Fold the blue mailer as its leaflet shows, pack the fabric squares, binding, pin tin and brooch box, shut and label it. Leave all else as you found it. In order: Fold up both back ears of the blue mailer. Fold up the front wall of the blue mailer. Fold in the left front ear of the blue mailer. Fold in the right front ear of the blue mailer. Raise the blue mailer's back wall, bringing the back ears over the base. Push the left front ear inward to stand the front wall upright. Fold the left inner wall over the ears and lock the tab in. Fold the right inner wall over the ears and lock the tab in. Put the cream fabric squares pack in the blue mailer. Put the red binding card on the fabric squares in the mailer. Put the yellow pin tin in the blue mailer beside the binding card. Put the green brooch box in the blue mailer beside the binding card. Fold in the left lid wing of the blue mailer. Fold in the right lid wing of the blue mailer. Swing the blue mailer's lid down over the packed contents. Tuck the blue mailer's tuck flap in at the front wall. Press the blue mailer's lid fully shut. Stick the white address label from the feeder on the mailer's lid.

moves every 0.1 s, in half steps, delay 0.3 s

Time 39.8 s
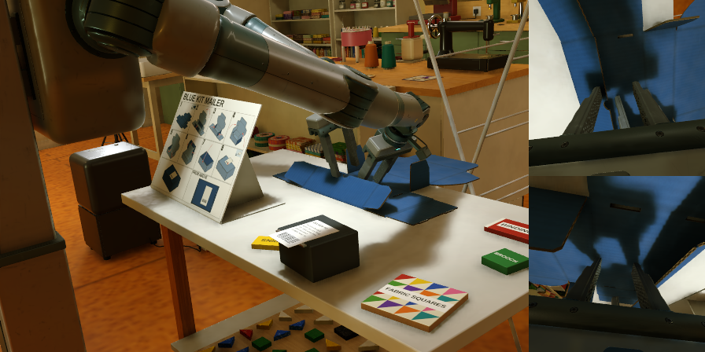C516 R555622624468580551416500446056e530544523 L542611626520598510582478552056e461503650

L394486551466504497500e362510585
Re487508514 L395498561464504498500e361526575
L395508569464504498500e364536563
Re484506517 L399512570466504499500
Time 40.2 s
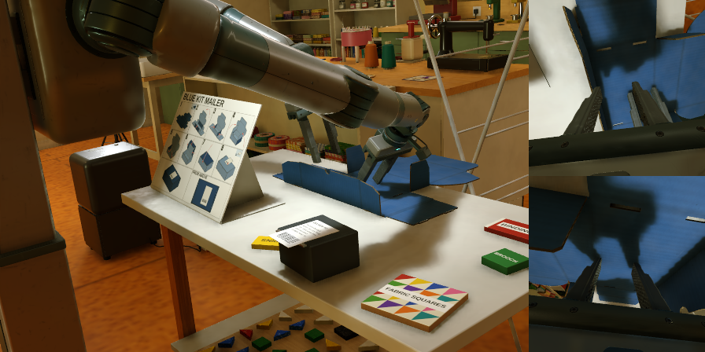C516 R555622624468580551416500446056e530544523 L528602629522597494583485554056e445498663

L410528563470502498500
L427542552475502499500
L457568537
L487584527
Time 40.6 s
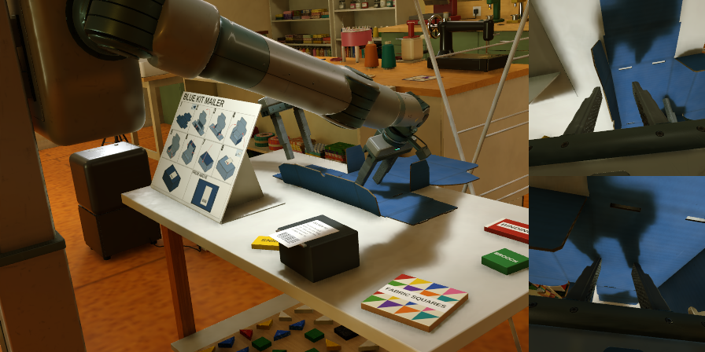C516 R555622624468580551416500446056e531545522 L512603639522594475584494554056e423502675

L517582524
L539570526
L553540533500500500500
L562514536
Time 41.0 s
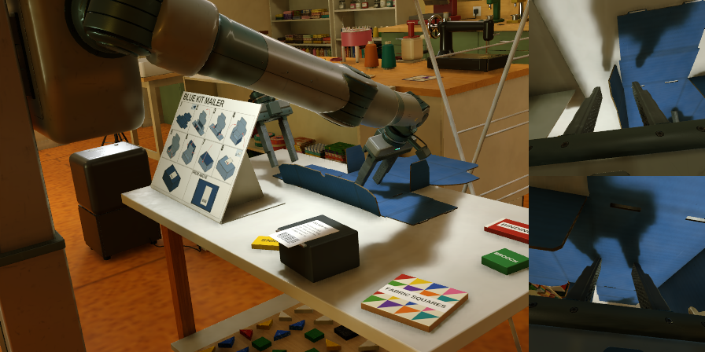C516 R555622624468580551416500446056e530544523 L503611646523591465585500553056e413510677

L571492532
L575484522e569504472
L578480505
L580478490
